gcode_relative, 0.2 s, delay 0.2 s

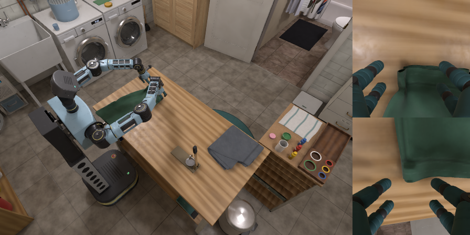R 648 -66 79, 25 15 -96, -3 99 15, 55, tips 19 -36 131, 19 36 131, -19 36 131, -19 -35 131. L 664 91 86, 26 -13 -96, 5 -99 15, 78, tips 19 47 131, 19 -47 131, -19 -47 131, -19 47 131. Base. Camera -22 -937 1334, 40 41 -82, 72 -69 1

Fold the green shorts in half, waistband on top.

T1 G91 G1 X0.0 Y0.0 Z0.0 A0.0 B0.0 C0.0 S55.7
T2 G91 G1 X-0.2 Y-0.6 Z0.3 A0.0 B0.0 C0.0 S78.3
